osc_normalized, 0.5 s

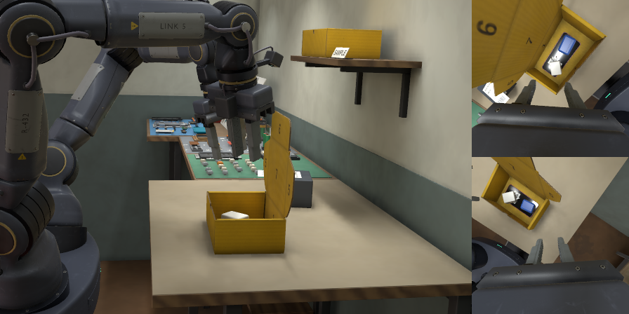R 452 -176 225, 17 20 -96, 62 -78 -5, 30. L 456 68 185, 23 5 -97, -86 -45 -23, 58. Base. Camera 287 -1143 404, 15 97 -19, 99 -14 3

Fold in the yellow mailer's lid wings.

[0.219, 0.064, 0.077, 0.056, -0.053, 0.546, 0.45, 0.235, -0.001, 0.394, 0.104, -0.246, -0.331, -0.06, 0.000, 0.000, 0.000]
